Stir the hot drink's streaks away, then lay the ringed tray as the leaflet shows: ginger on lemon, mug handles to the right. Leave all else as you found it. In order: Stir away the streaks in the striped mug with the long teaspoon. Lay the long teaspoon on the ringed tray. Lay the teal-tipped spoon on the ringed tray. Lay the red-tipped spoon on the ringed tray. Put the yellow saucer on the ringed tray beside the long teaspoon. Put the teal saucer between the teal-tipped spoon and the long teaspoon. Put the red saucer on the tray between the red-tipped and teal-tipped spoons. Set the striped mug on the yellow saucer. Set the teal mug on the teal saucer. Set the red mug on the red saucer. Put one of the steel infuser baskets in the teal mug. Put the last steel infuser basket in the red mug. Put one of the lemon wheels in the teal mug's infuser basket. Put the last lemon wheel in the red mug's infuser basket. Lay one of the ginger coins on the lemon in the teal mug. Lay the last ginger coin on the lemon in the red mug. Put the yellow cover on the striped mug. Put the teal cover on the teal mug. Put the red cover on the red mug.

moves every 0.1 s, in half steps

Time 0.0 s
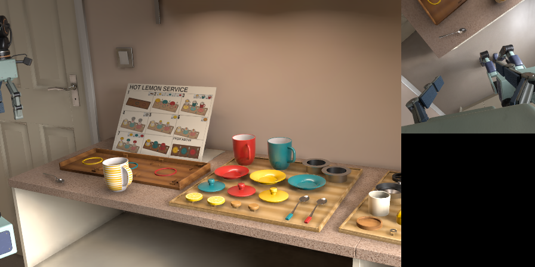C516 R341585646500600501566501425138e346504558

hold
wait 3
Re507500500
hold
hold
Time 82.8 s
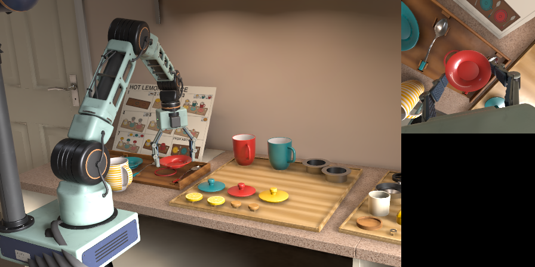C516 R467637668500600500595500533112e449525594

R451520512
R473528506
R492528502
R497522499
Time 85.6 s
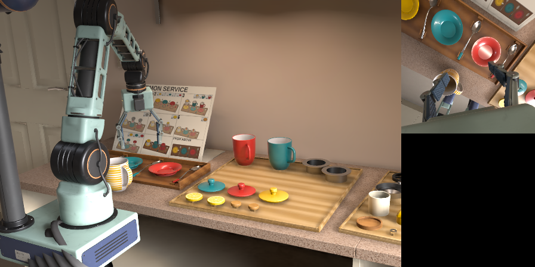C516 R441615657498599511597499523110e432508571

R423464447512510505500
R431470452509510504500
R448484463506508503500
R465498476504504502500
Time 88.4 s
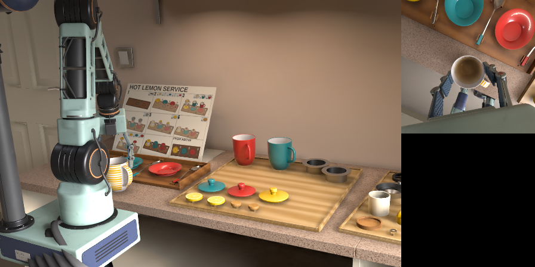C516 R422629643497598521599499516082e425505561

hold
R500498500501500502494
hold
hold
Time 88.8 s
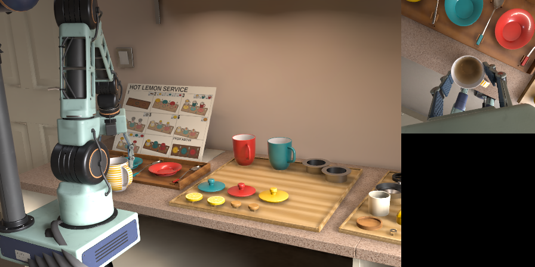C516 R422629643497598521599500516081e425505560

hold
hold
hold
hold
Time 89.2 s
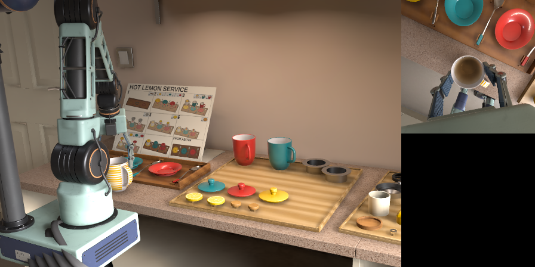C516 R422629643497598521599500516081e425505560

hold
hold
R498498501500500500500
hold
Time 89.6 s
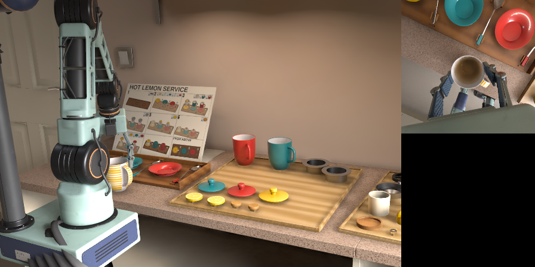C516 R422629643497598521599500516081e425505561

hold
hold
R500488500
R500476500
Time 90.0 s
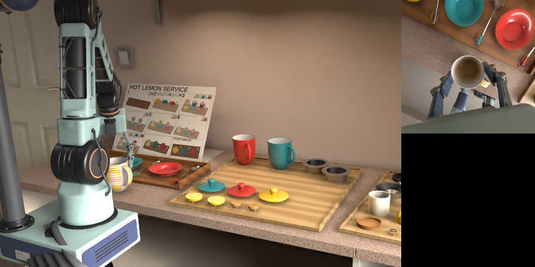C516 R422628644497598521599500516081e425505560

R499462505
R492454514
R483454531500498500500
R475462545500496500500
